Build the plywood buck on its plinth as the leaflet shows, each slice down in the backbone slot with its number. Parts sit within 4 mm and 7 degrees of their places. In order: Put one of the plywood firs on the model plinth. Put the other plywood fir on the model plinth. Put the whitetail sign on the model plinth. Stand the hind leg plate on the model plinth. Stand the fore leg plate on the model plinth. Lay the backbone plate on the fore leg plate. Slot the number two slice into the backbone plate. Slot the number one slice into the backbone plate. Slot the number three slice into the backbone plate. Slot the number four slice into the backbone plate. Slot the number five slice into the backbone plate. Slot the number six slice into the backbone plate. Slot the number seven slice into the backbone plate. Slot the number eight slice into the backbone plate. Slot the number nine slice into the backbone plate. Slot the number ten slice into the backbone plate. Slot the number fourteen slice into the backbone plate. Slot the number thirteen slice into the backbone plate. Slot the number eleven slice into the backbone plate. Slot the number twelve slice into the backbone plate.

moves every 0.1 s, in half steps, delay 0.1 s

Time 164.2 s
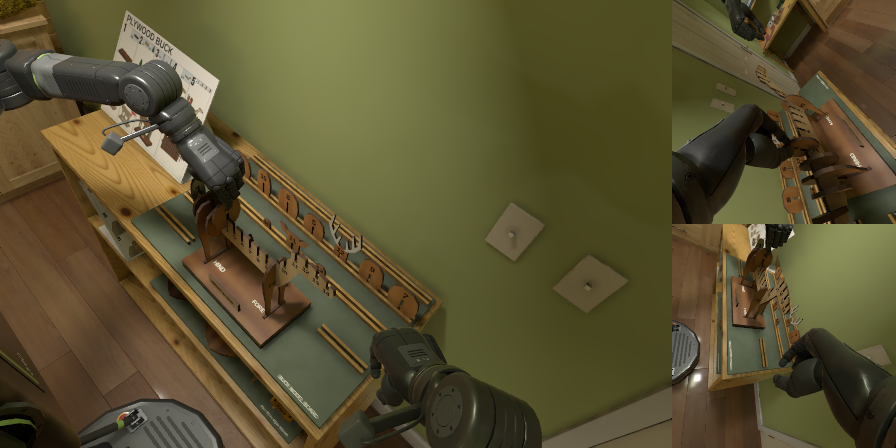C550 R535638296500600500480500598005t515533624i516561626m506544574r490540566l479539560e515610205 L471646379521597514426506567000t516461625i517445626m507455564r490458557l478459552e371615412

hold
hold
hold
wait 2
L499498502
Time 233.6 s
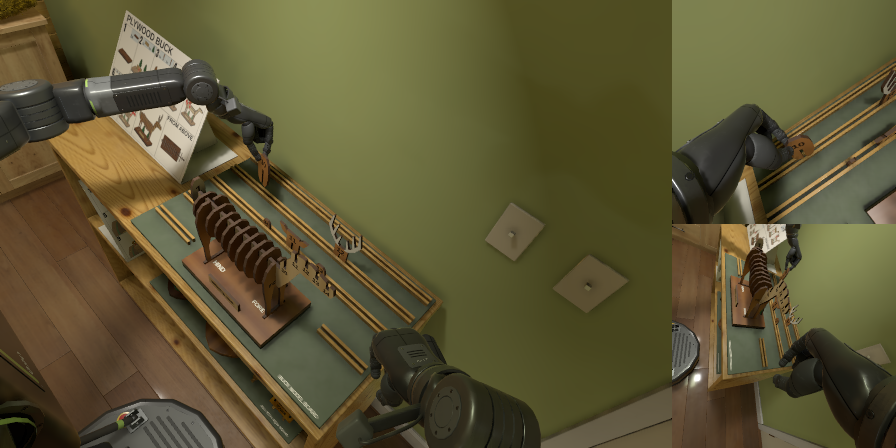C550 R535638296500600500481500598005t515532625i516561625m506544574r490541566l479539560e515611204 L481668438515596478418500443000t515461624i516444626m507455564r490458557l478458552e379630409

L518430428498538499500
L520434423498536499500
L522438420498536499500
L520440421499536498500
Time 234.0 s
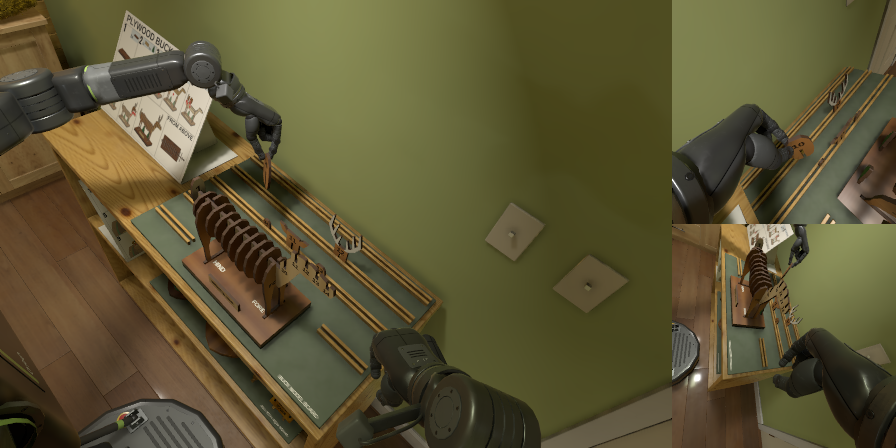C550 R535638296500600500481500598005t515532625i516561625m506544574r490541566l479539560e515612205 L485654423509596474405500468000t515461624i516444626m507455564r490458557l478458552e382625410

L521442418499538498500
L521444416498538499500
L522444414498538499500
L522448414498538499500e547474488
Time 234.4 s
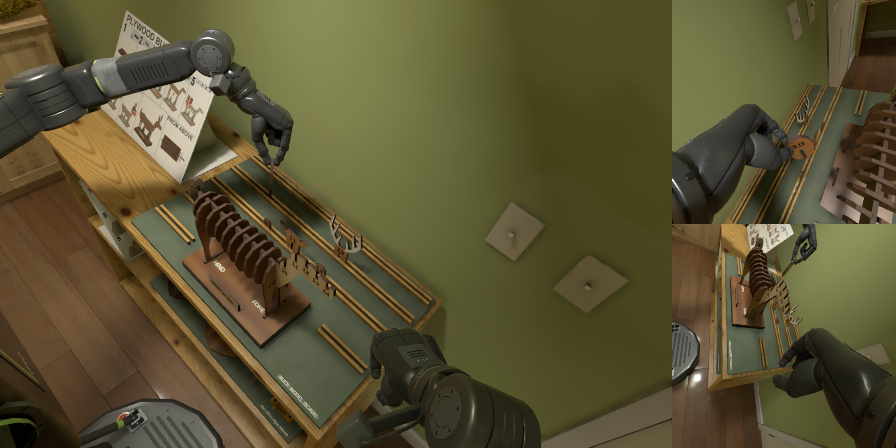C550 R535638296500600500481500598005t515532625i516561625m506544574r490541566l479539560e515612205 L490642405503596472400501495000t515461624i516444626m507455564r490458557l478458552e390621409

L522450414498536499500
L520452414499536498500
L521454412499536498500
L523454409498538499500
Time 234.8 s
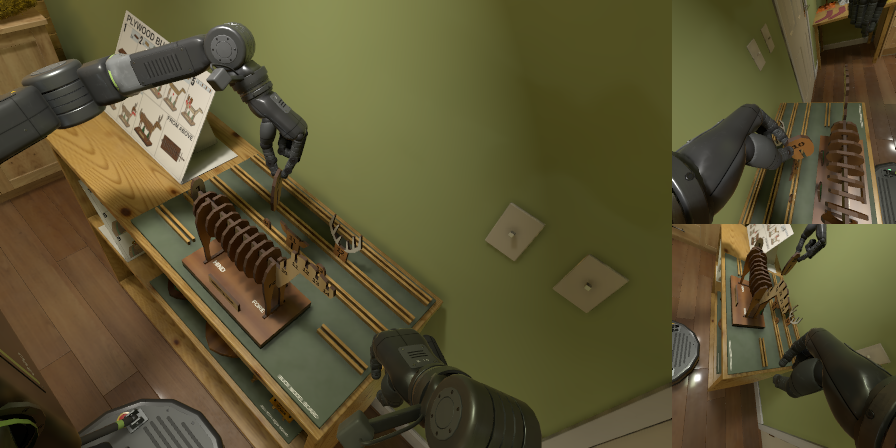C550 R535638296500600500481500598005t515532625i516561625m506544574r490541566l479539560e515612205 L495632386496596472402502522000t515461624i516444626m507455564r490458557l478458552e400616406

L523458409498536499500
L521462412498534499500
L519470419499532498500
L517474426499530498500
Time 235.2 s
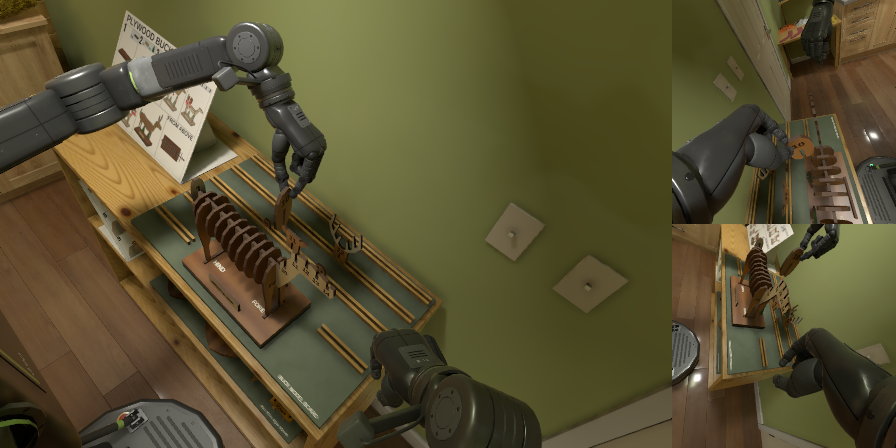C550 R536638296500600500481500598005t515532625i516561625m506544574r490541566l479539560e515612205 L500624367489595472412503547000t515461624i516444626m507455564r490458557l478458552e413612399

L512484438499524498500e541484469
L510492451499518498500e532484476
Re499494498 L507502467500514500500e524498482
L502508480498510501500e516506485
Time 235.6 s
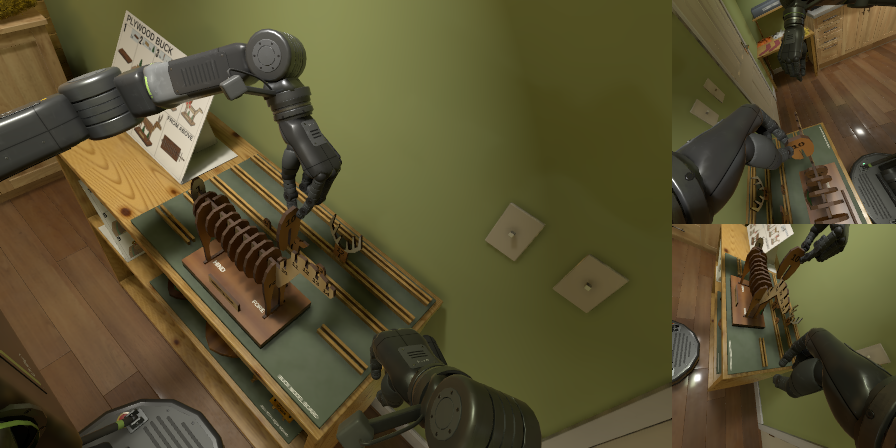C550 R535638296500600500481500598005t515532625i516561625m506544574r490541566l479539560e516612205 L504622355486596475421504561000t515461624i516444626m507455564r490458557l478458552e422609392

L500506492
hold
L496498499
hold
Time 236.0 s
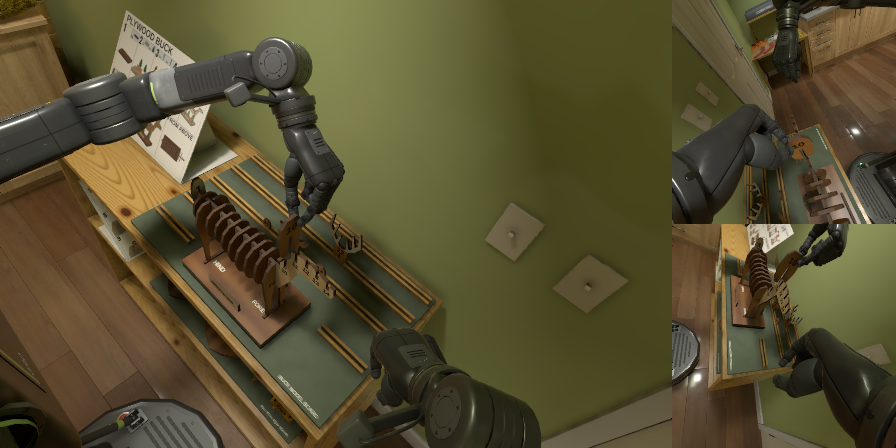C550 R535638296500600500481500598005t515532625i516561625m506544574r490541566l479539560e515611205 L504623353484595474423504563000t515461624i516444626m507455564r490458557l478458552e424610390

hold
L497500497502506499500
L497502497502510499500
L497506497
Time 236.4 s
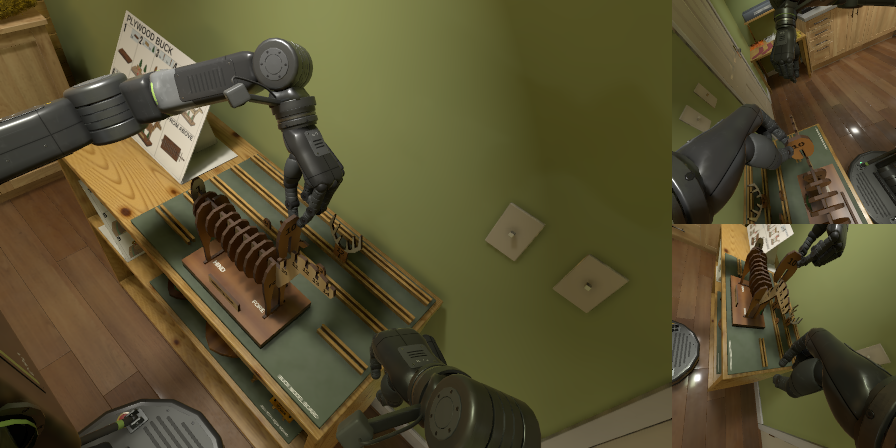C550 R535638296500600500481500598005t515532625i516561625m506544574r490541566l479539560e515611204 L504623353484596476424504565000t515461624i516444626m507455564r490458557l478458552e424610390

L496510499
L496516499
L496520499
L496522499
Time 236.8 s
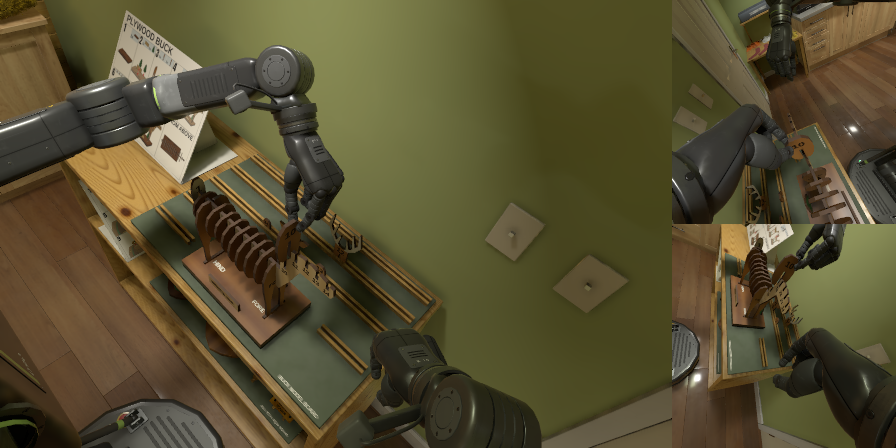C550 R535638296500600500481500598005t515532625i516561625m506544574r490541566l479539560e515611205 L504626353483596476425504567000t515461624i516444626m507455564r490458557l478458552e424611390

L496520501
L496520501
L496522499
L496522499
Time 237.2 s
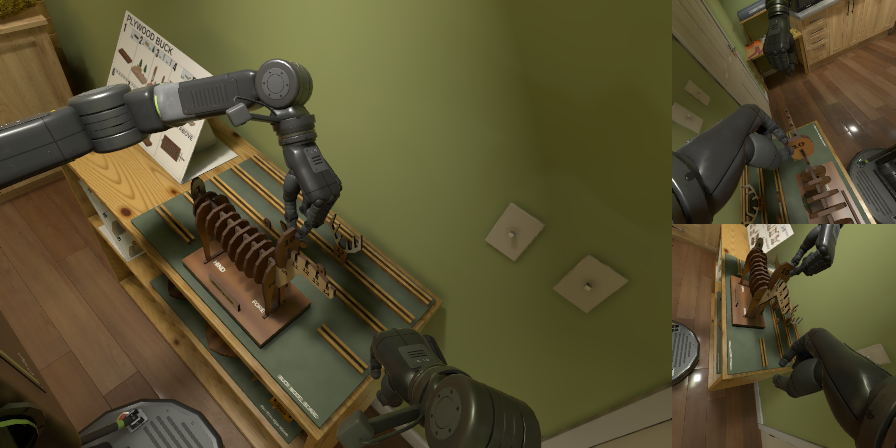C550 R535638296500600500481500598005t515532625i516561625m506544574r490541566l479539560e515611205 L504631353483596476425504567000t515461624i516444626m507455564r490458557l478458552e424614390

L496518501501502498500
L498510501
L498502499500500500500
hold
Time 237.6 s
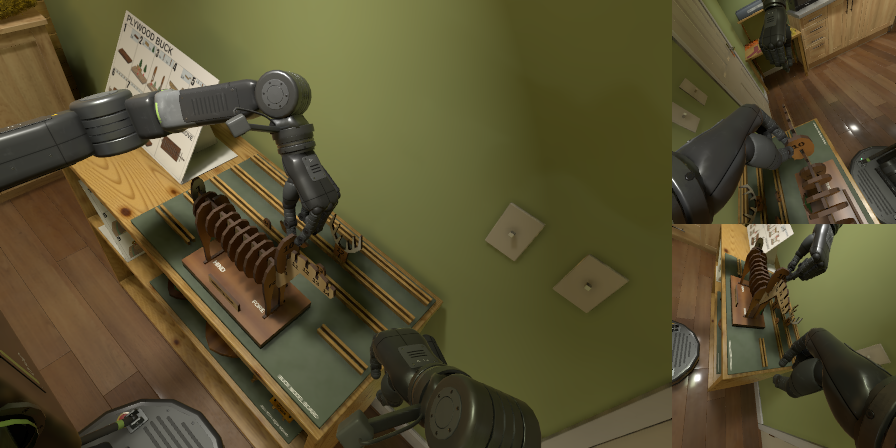C550 R535638296500600500481500598005t515532625i516561625m506544574r490541566l479539560e515611205 L504635353484596477426504567000t515461624i516444626m507455564r490458557l478458552e423617391

hold
L496504501
L496512501500498500500t502493498r500499500
L496518501
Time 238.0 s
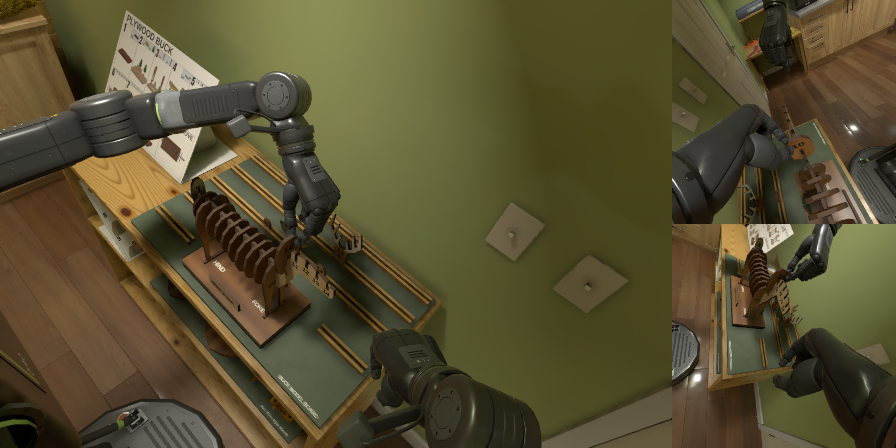C550 R535638296500600500481500598005t515532625i516561625m506544574r490541566l479539560e515611205 L504636353484596476426504567000t515461624i516444626m507455564r490458557l478458552e423617391

L498520501
L498522499
L498524499
L496522499
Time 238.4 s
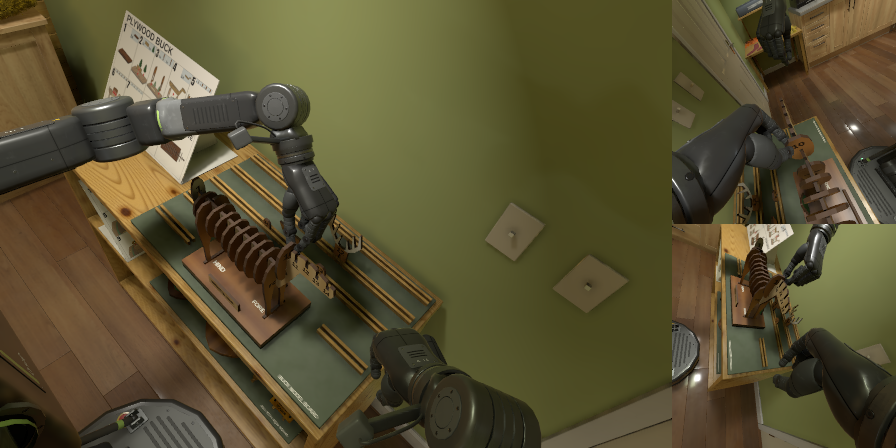C550 R535638296500600500481500598005t515532625i516561625m506544574r490541566l479539560e515611205 L504641353484596476425504566000t516461624i516444626m507455564r490458557l478458552e423620391

L496520501
L496518501e498506501
L496514501t501495498i501506498e498504501
L496506499t500498499i500502499e500502500
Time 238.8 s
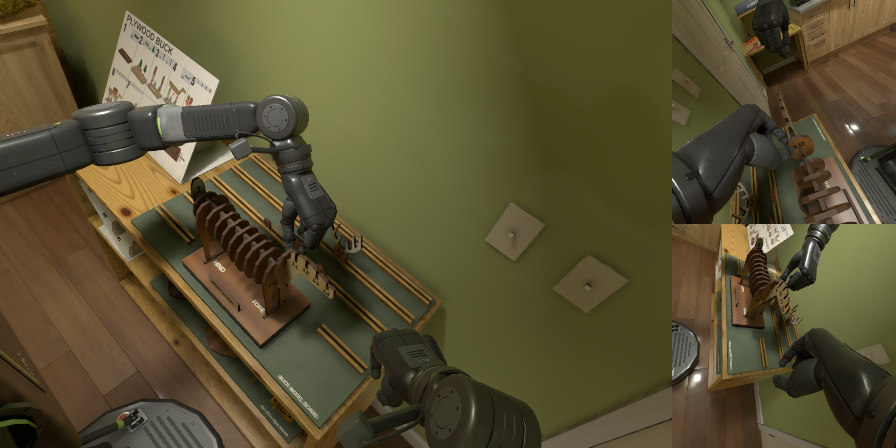C550 R535638296500600500481500598005t515532625i516561625m506544574r490541566l479539560e515611205 L504645353483596476425504566000t516461624i516444626m507455564r490458557l478458552e422623391

Lt500501500i500499500e502500499
Lt500501500i500498500
L498498501t500502500i500498500
Lt500502500i499498500
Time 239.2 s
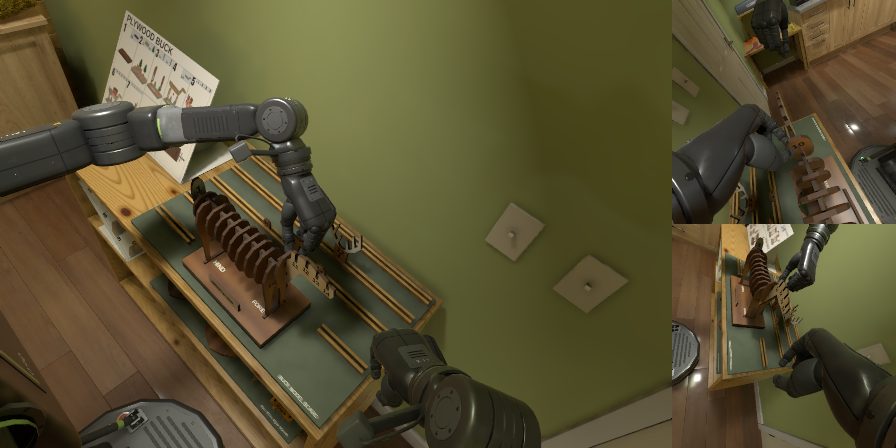C550 R535638296500600500481500598005t515532625i516561625m506544574r490541566l479539560e515611205 L504646353484596476425504566000t515463624i516443626m507455564r490458557l478458552e421623392

Lt500503500i499497500
Lm500501503r500500502l500502502
Lt500502500m500500504r500500504l500501503
Lm500499504r500501504l500501504
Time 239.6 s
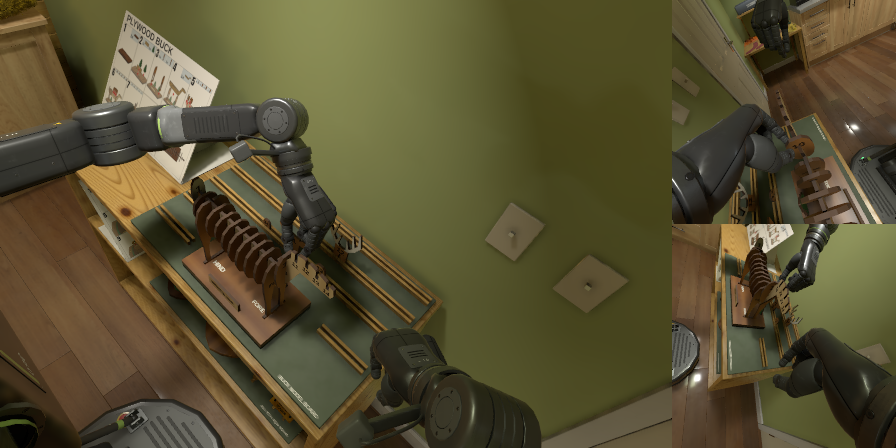C550 R535638296500600500481500598005t515532625i516561625m506544574r490541566l479539560e515611205 L504646353484596476425504566003t515466624i515440626m507456566r490458559l478460553e422623391

Lm500499504r500500504
Lm500500502r500500502
Lm499500502r500500502l500500502
Lm499500502r500500502
hold
L496494499t500502500i500499500r500501501l501500501
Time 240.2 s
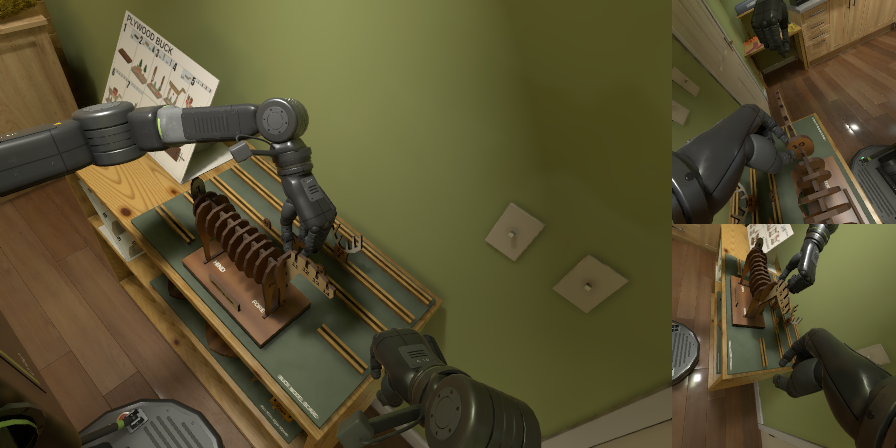C550 R535638296500600500481500598005t515532625i516561625m506544574r490541566l479539560e515611205 L504646353484596476425504566004t515466624i515439626m506455572r490458564l478460558e422623391

L496474499m500501501r500501501
L496452501t500501500
L495434506498494501500m500501501r500501501l500501501
L492434515499488502500m500501501
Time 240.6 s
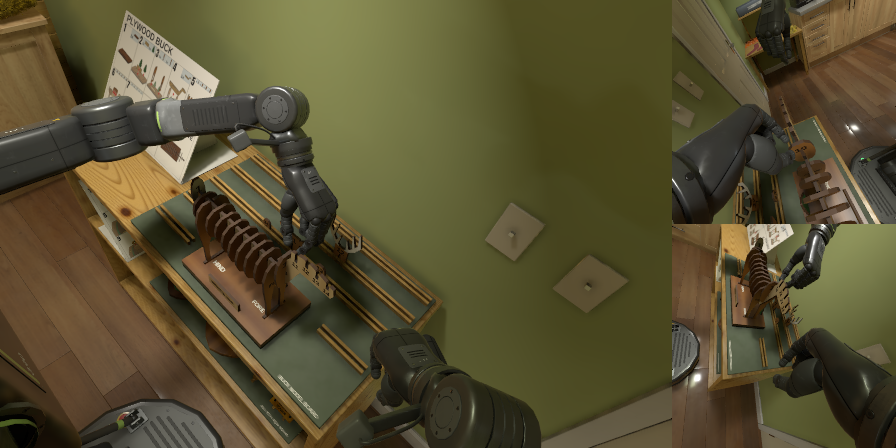C550 R535638296500600500481500598005t515532625i516561625m506544574r490541566l479539560e515611205 L504640353484596476425504566006t515468624i516439626m506456573r490459565l479460559e422621391

L483460541501478504500
L476496564501468504500l501500500
L470524574499464504500e444508542
L470534574499464504500e443512538
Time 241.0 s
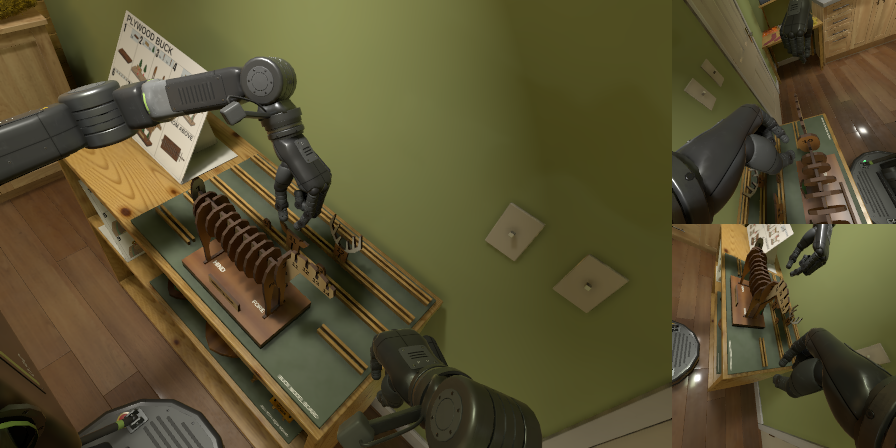C550 R535638296500600500481500598005t515532625i516561625m506544574r490541566l479539560e515611205 L501634363486595473414502551005t515468624i516439626m506456574r490460566l479461559e417617396

L473536569502464506500
L476540566502462506500
L476544566502462506500
L474544566501462504500
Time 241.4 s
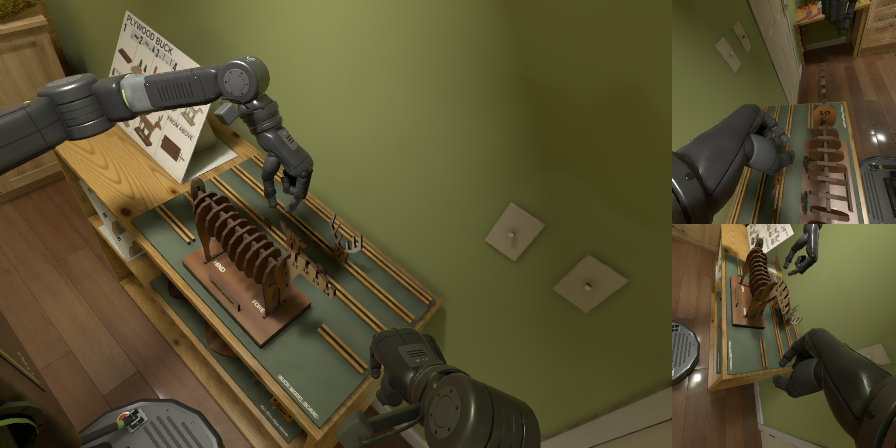C550 R535638296500600500481500598005t515532625i516561625m506544574r490541566l479539560e515611204 L496643377490595470403497526005t515468624i516439626m506456574r490460566l479461559e405620403

L474546564501464504500
L475548562500464506500
L477550561500462506500
L476550559502462506500
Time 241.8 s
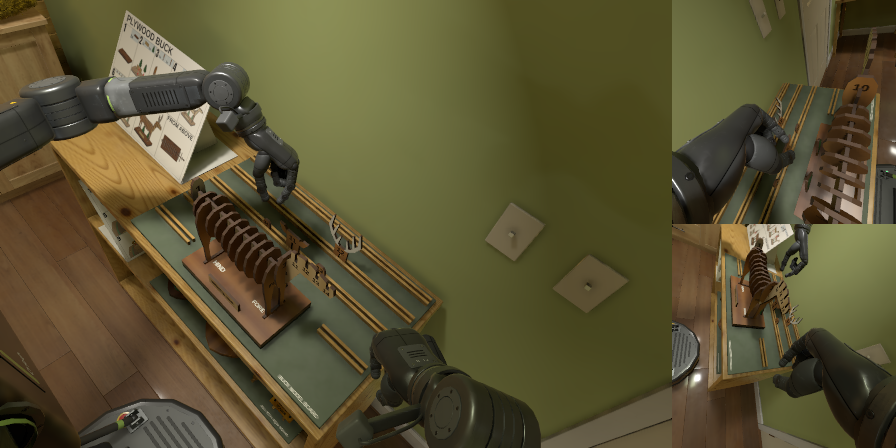C550 R535638296500600500481500598005t515532625i516561625m506544574r490541566l479539560e515611204 L491653391494595468400493498005t515468624i516439626m506456574r490460566l479461559e395625407

L476552558501464504500
L476554559501464504500
L478556557502464506500e472510504
L478558553502462506500
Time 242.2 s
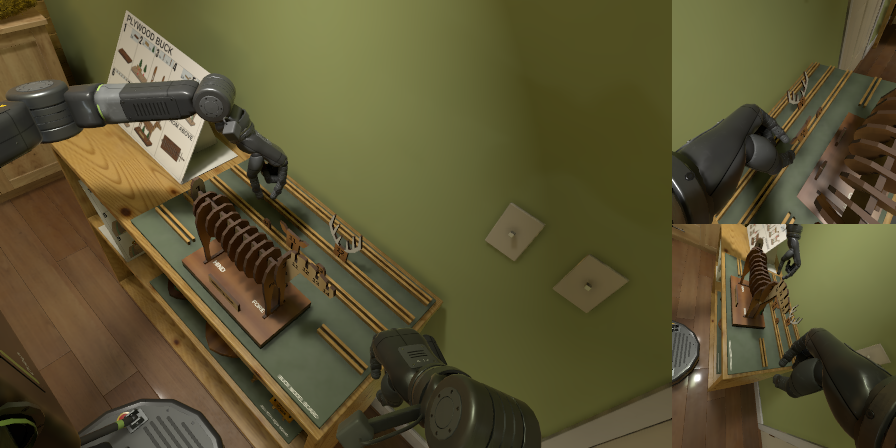C550 R535638296500600500481500598005t515532625i516561625m506544574r490541566l479539560e515611204 L487665404500595468405490472005t515468624i516439626m506456574r490460566l479461559e387629408

L480560550502462506500
L480562546501464504500
L483564541501464504500
L485564532501466504500
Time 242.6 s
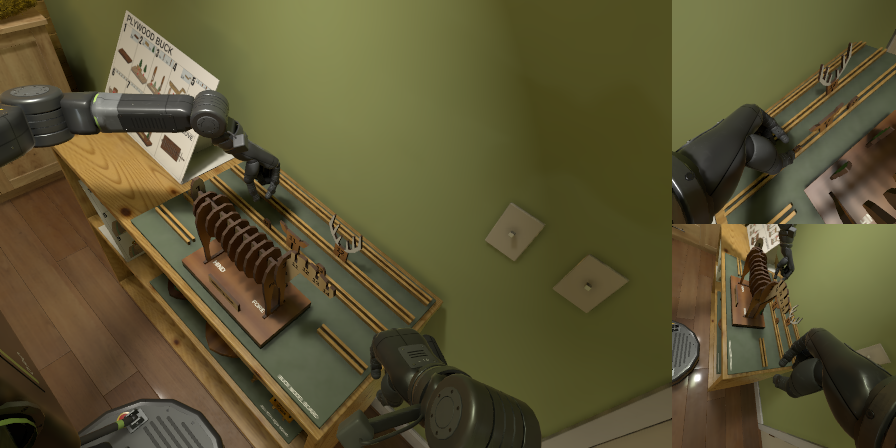C550 R535638296500600500481500598005t515532625i516561625m506544574r490541566l479539560e515611204 L484678414505595469417486447005t515468624i516439626m506456574r490460566l479461559e382632408

L489554520501472504500
L495540510503480503500
L496522501
L498506499500496500500
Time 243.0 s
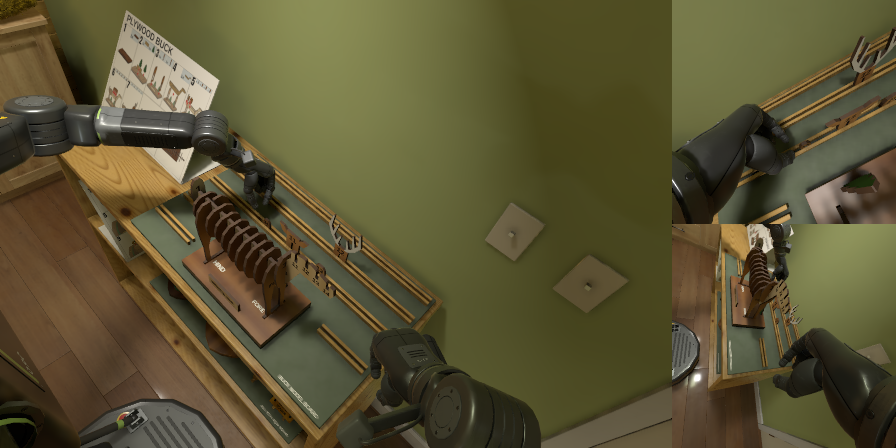C550 R535638296500600500481500598005t515532625i516561625m506544574r490541566l479539560e515611204 L483690418507595471428485432005t515468624i516439626m506456574r490460566l479461559e382636407

L496498501
L496498501500500500500
L498498501
L506506494494502506500
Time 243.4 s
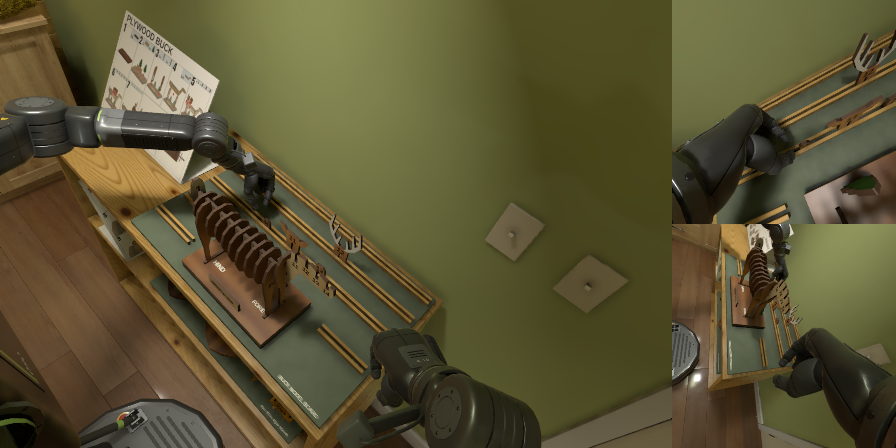C550 R535638296500600500481500598005t515532625i516561625m506544574r490541566l479539560e515611204 L483690418508595470429484432005t515468624i516439626m506456574r490460566l479461559e382637407

L514514490486506515500
L518522484486506515500
L518528484489504512500
L511530488494502506500
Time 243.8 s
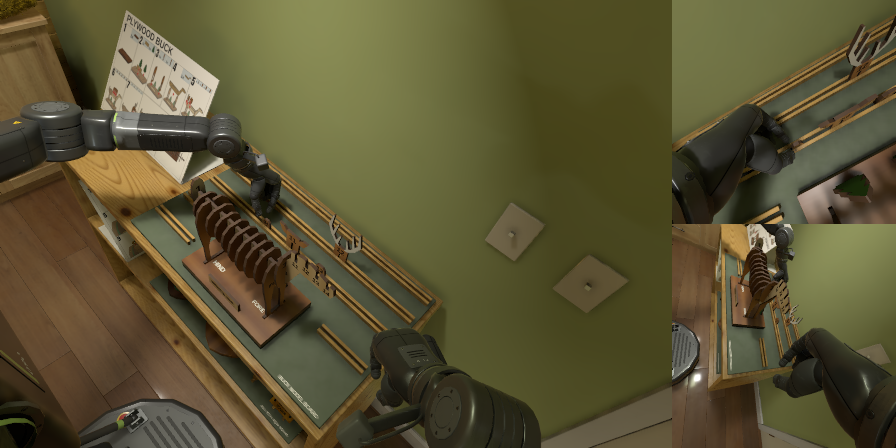C550 R536638296500600500481500598005t515532625i516561625m506544574r490541566l479539560e515611204 L486694415498593462428473436005t515468624i516439626m506456574r490460566l479461559e389637405

L505526494497502503500e517504493
L499514498
hold
L498498499
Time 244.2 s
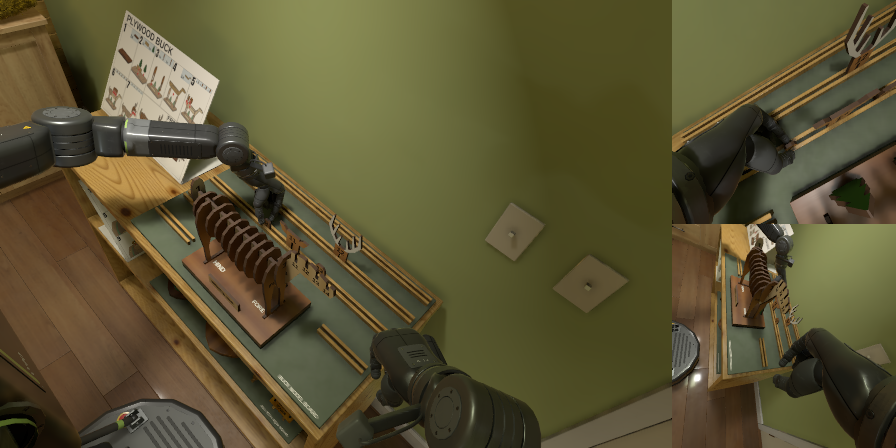C550 R535638296500600500481500598005t515532625i516561625m506544574r490541566l479539560e515611204 L487698414495592460428469437005t515468624i516439626m506456574r490460566l479461559e393638403

Lt500498500i500504500
Lt500495500i501506500
Li501506500
Lt500496500i501506500
Lt500499500i500503499
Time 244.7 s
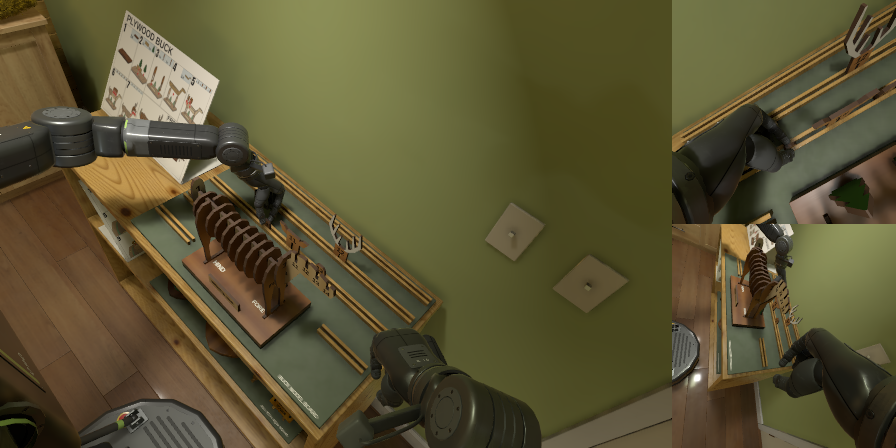C550 R535638296500600500481500598005t515532625i516561625m506544574r490541566l479539560e515611204 L487698414496592460428469437000t515464624i516443626m506457574r490460566l479461559e393639403

Lt501495498i501507497m500500499r500500499l500500499
Lt500493497i501508496m500500497r500500497l500500497
Lt501492497i501506497
Lm500500497r500500497l501499497
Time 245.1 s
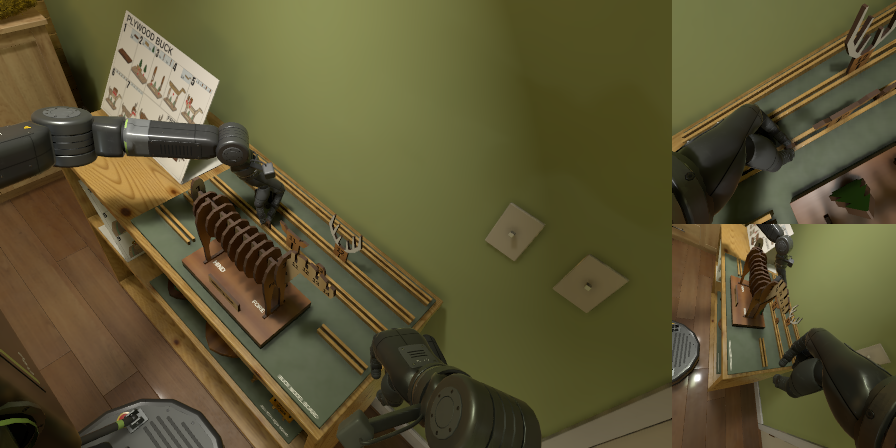C550 R536638296500600500481500598005t515532625i516561625m506544574r490541566l479539560e515611204 L487698414496592460428469437000t515464624i516446626m506457573r490460565l479461558e393638403

Lt500494498m500500497r500500497
Lm500500497l501499498
L498494501t500495499m500500497r500500497l500500498
L498478501
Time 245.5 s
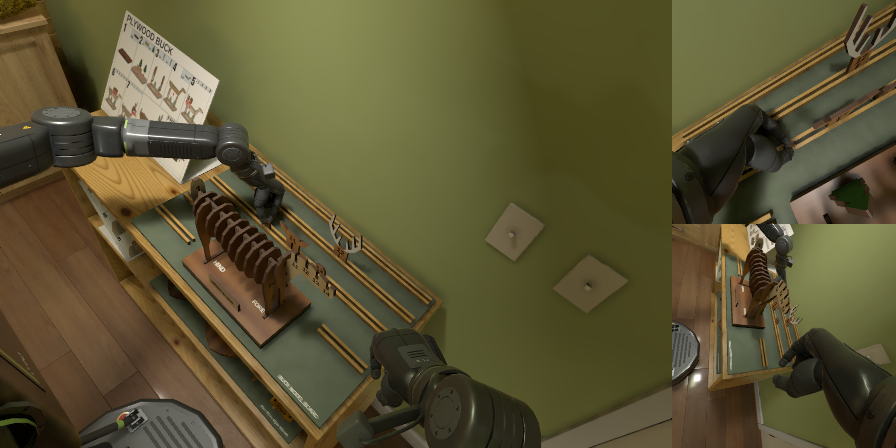C550 R535638296500600500481500598005t515532625i516561625m506544574r490541566l479539560e515611204 L487698414496592460428469437000t515463624i516444626m506456569r490460561l479460555e393639403

L498456499m500500497r500499498l500499498
L499436496501510498500
L500424492501520496500t501494498m500499498r500499499
L505412482500528494500
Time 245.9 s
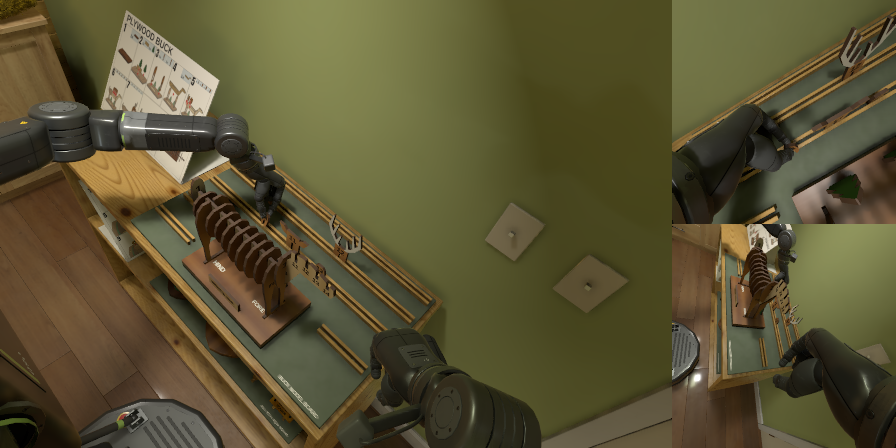C550 R535638296500600500481500598005t515532625i516561625m506544574r490541566l479539560e515611204 L487691414495592461427470439000t515463624i516446625m506456566r490459559l479459553e393636405

L510408470500532492500i501506498r500499499
L515404460500534492500e516458505
L518402451500536494500e523456501
L520410442500536494500
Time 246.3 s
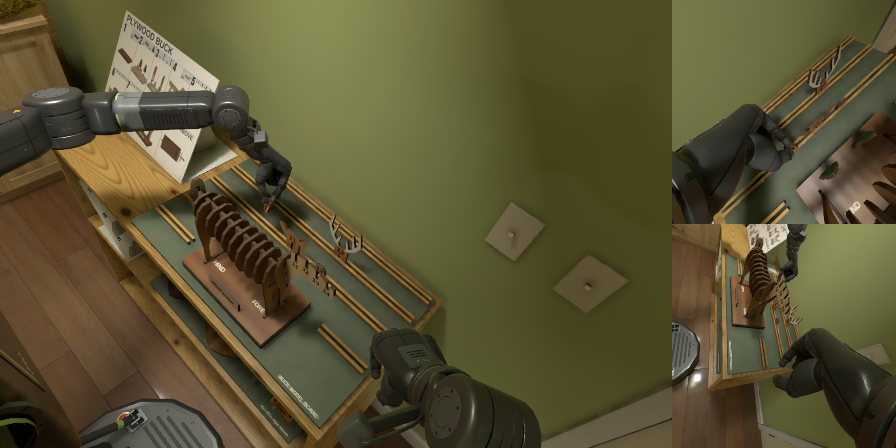C550 R535638296500600500481500598005t515532625i516561625m506544574r490541566l479539560e515611204 L489672408492592463413475457000t515463624i516446625m506455565r490458558l479459552e394628406

L523414437500536492500
L525416432500536492500
L526420427500536492500
L527426425500536492500
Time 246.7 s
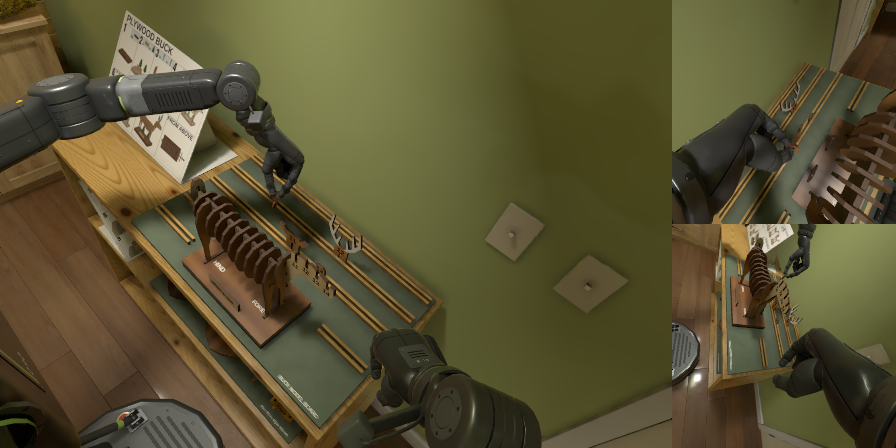C550 R535638296500600500481500598005t515532625i516561625m506544574r490541566l479539560e515611204 L495653395487593466404480481000t515463624i516446625m506455565r490458558l479459552e400621405

L529428422500536494500
L528432420500534494500
L529434416500534492500
L530438413500536492500e557466462
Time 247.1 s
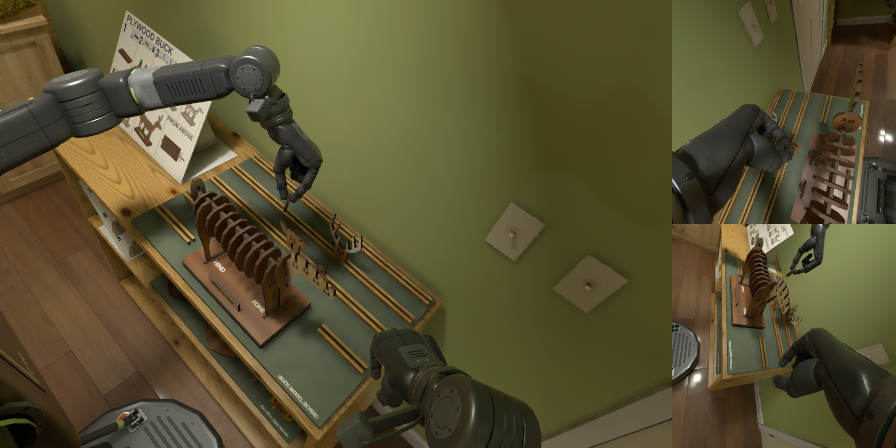C550 R536638296500600500481500598005t515532625i516561625m506544574r490541566l479539560e515611204 L501639379483594471401485507000t515463624i516446625m506455565r490458558l479459552e411615400

Re502500499 L532442413500536492500e557462455
L531446411500534492500
L531452411500534492500
L533462408500534492500e559466438
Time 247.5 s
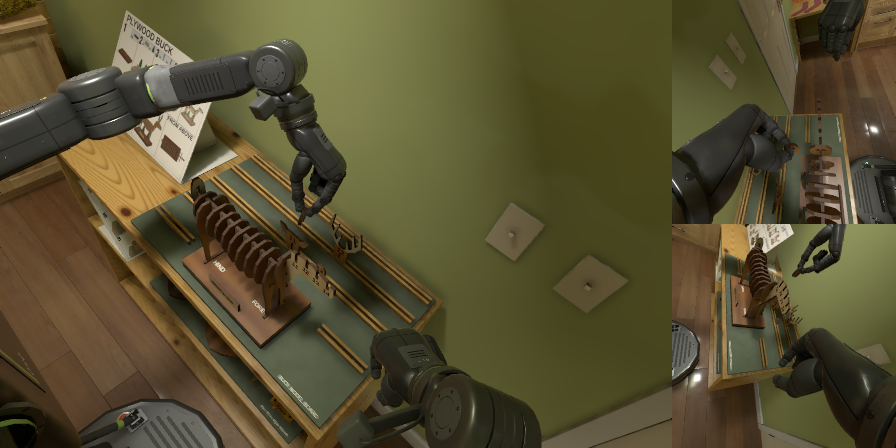C550 R535638296500600500481500598005t515532625i516561625m506544574r490541566l479539560e515611204 L508626360482595475406490533000t515463624i516446625m506455565r490458558l479459552e423608391

L531470411500532492500e549450441
L526484421500528494500e539456444
L521494433500524494500e531464451
L515514452500520494500e526484463
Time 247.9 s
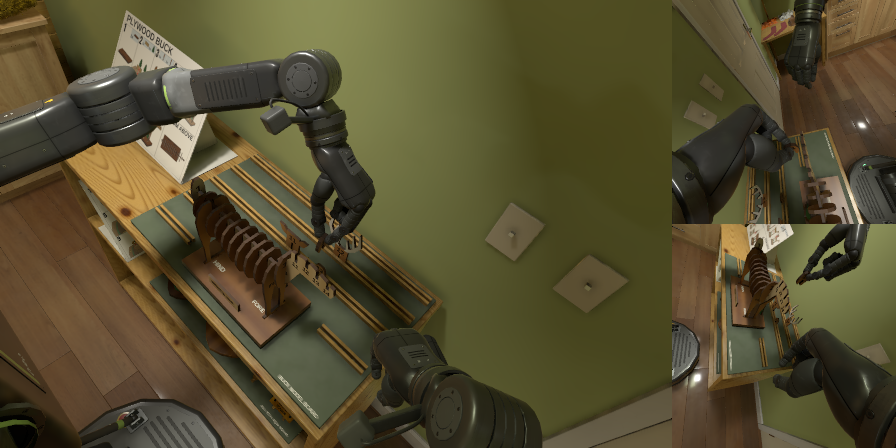C550 R536638296500600500481500598005t515532625i516561625m506544574r490541566l479539560e515611205 L516620341481596480416495554000t515463624i516446625m506455565r490458558l479459552e433599379

L510520470501516496500e517492472
L502524485499510498500e507502488
L498516494499506498500e505500494
L498508499
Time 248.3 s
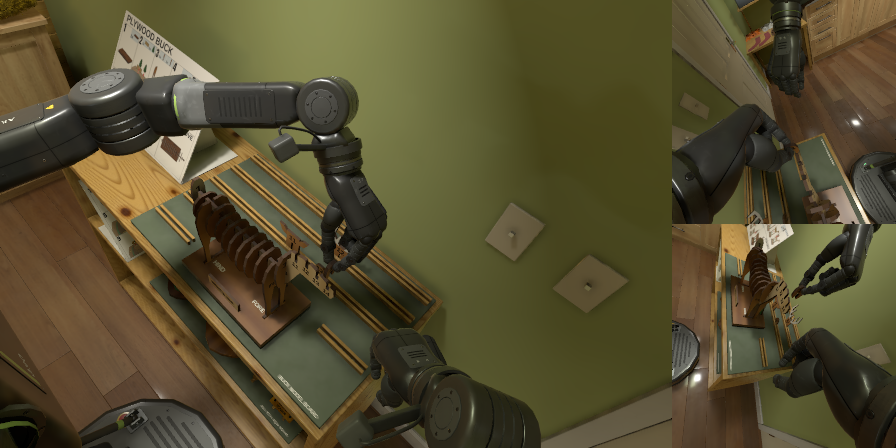C550 R535638296500600500481500598005t515532625i516561625m506544574r490541566l479539560e516611205 L519625334481597483423496564000t515463624i516446625m506455565r490458558l479459552e437597373

hold
hold
hold
L496498499497500497500
L496500499494500494500e491502513
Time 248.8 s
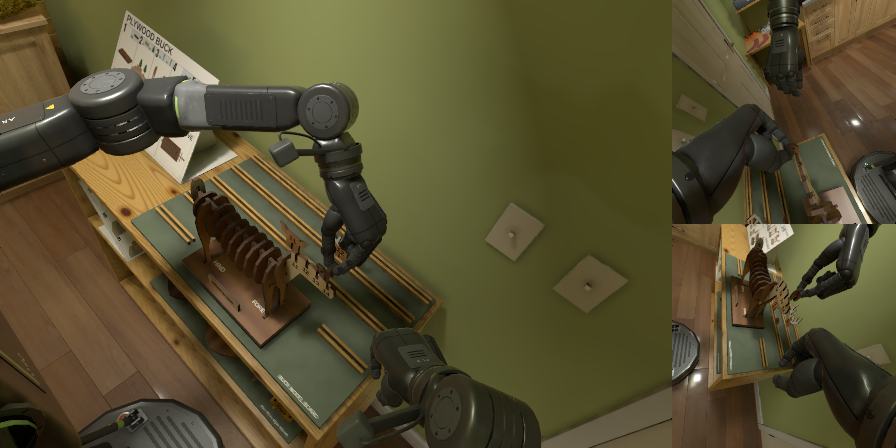C550 R535638296500600500481500598005t515532625i516561625m506544574r490541566l479539560e515611205 L519626334481597483424497565000t515463624i516446625m506455565r490458558l479459552e437597373

L496502499494500494500
L496502499494500495500
L496502499495500497500e499496502
L496502499e498488501
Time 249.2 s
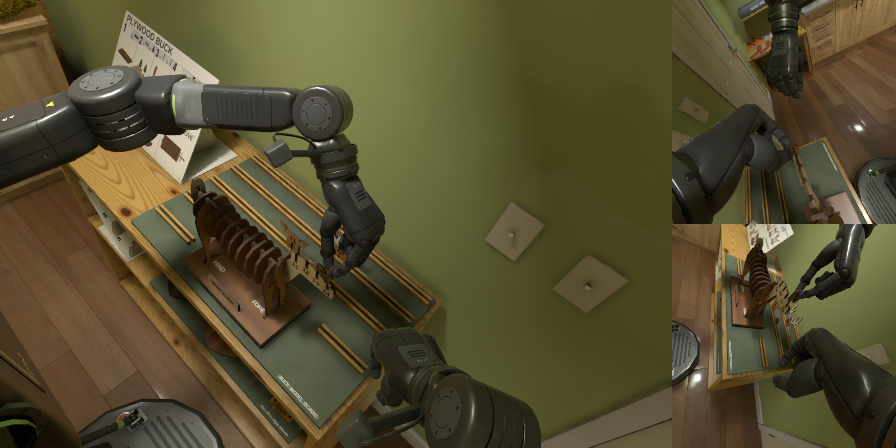C550 R535638296500600500481500598005t515532625i516561625m506544574r490541566l479539560e515611205 L519627333485597479424502565000t515463624i516446625m506455565r490458558l479459552e435598376

L496504499e501490498
L498506499
L496512501
L496518499
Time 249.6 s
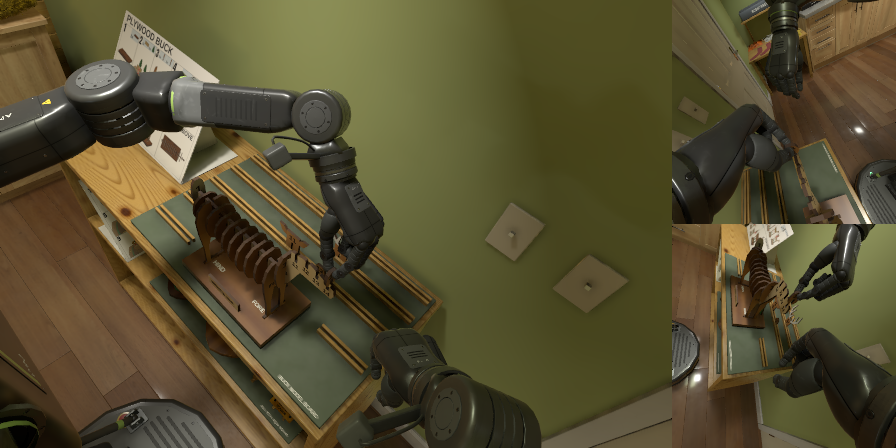C550 R535638296500600500481500598005t515532625i516561625m506544574r490541566l479539560e515612205 L519628333485596478424503565000t515463624i516446625m506455565r490458558l479459552e434597377

L496522499
L496520499
L496512501
hold
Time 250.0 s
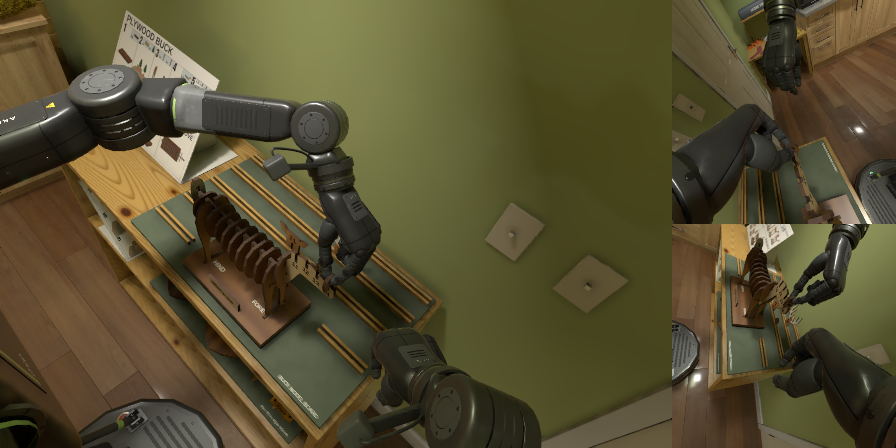C550 R535638296500600500481500598005t515532625i516561625m506544574r490541566l479539560e516612205 L519633333485596478424503565000t515463624i516446625m506455565r490458558l479459552e434599378

hold
hold
hold
L496500501500498500500t501495499i501505499
Lt500498500i500502500
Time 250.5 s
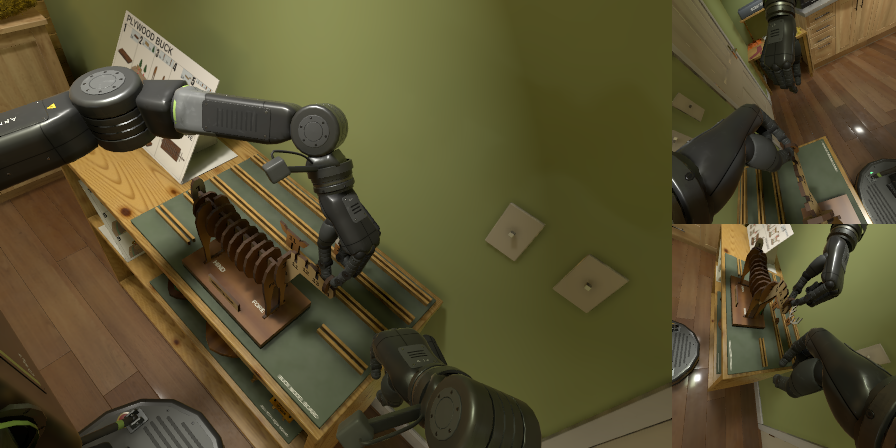C550 R535638296500600500481500598005t515532625i516561625m506544574r490541566l479539560e516612205 L519633333485596478424503565000t515463624i516446625m506455565r490458558l479459552e434600378

Lt500501500i500499500
Lt500501500
Lt500502499i500498499
Lt500502500i499498500
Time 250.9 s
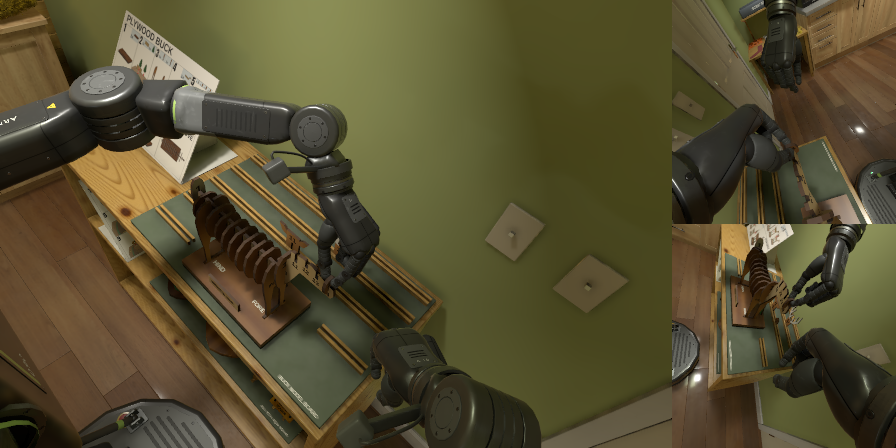C550 R535638296500600500481500598005t515532625i516561625m506544574r490541566l479539560e516612205 L519634333485596478423503564000t515464624i516445626m506455565r490458558l479459552e434600378

Lt500502500
Li499497500m500500502r500500502l500500502
Li500497500m500501503
hold
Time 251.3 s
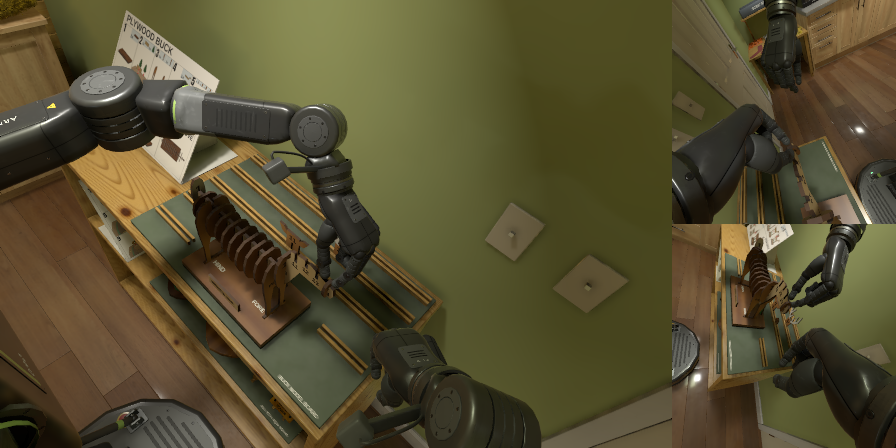C550 R535638296500600500481500598005t515532625i516561625m506544574r490541566l479539560e516612205 L519634333485596478423503564002t515466624i516443626m506455565r490458558l479459553e434600378

Lr500501501l500501501
Lm500500501r500501501
hold
L496494501t500501500i499499500
L496480507502492499500
L495466518502484501500m500500502r500500502l501500501
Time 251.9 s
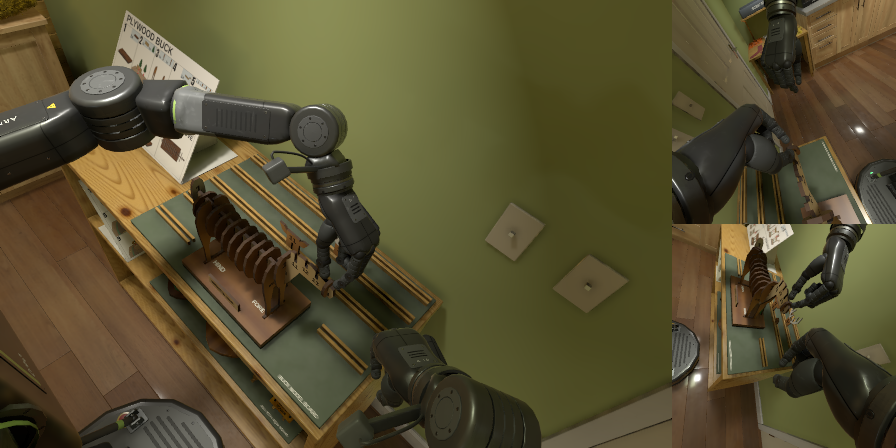C550 R535638296500600500481500598005t515532625i516561625m506544574r490541566l479539560e516612205 L519633333485596478423503564003t515466624i516440626m506456568r490459561l478460555e434600378

L493478540505476503500i500499500l501501502e482468516
L493500559507468504500m500500502r500500502l500501504
L492518569507464504500m500500502r500500502l500501502
L493528567506464505500t500501501m500500502r500500502l500500502
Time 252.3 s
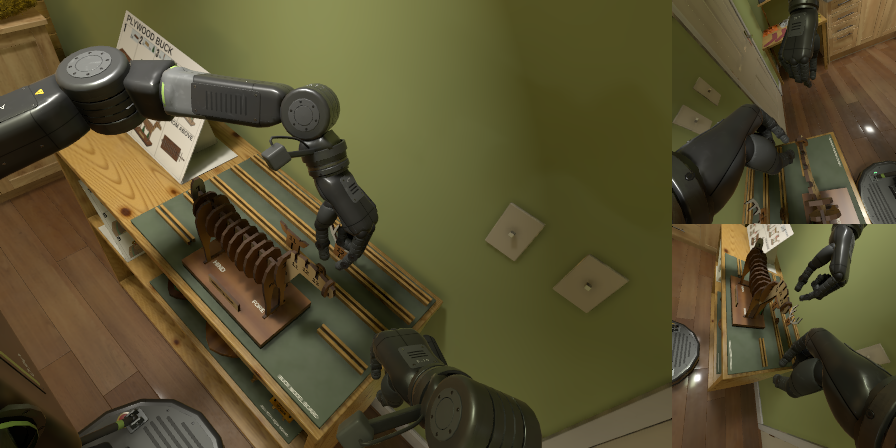C550 R535638296500600500481500598005t515532625i516561625m506544574r490541566l479539560e515611205 L518630341487597479414499550004t515467624i516439626m506456570r490459563l479461557e429594382

L495534564507464502500m500500502r500500502
L495538560507464502500m500500502r500500502l500500501
L494542556507464504500m500500502
L494544556507462504500
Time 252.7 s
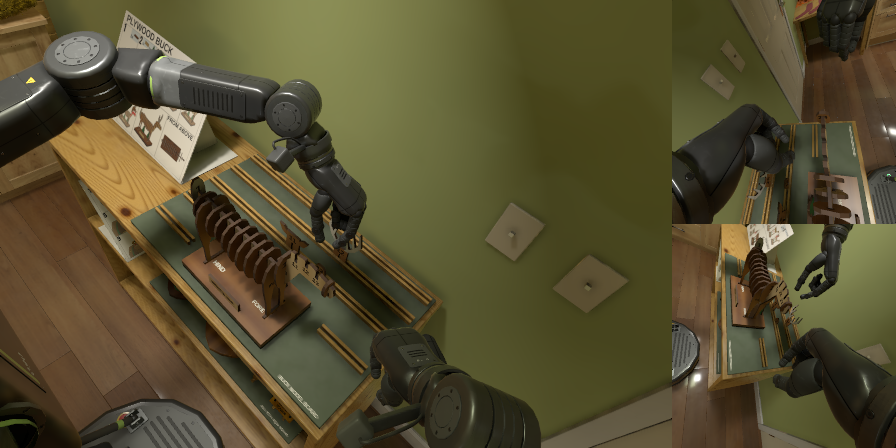C550 R535638296500600500481500598005t515532625i516561625m506544574r490541566l479539560e515611205 L518638355490598480403495526006t515468625i516439626m506456573r490459565l479461559e423594389

L494546554507464504500e488490508
L493550552507464504500
L494550550507464504500
L496552547507464504500
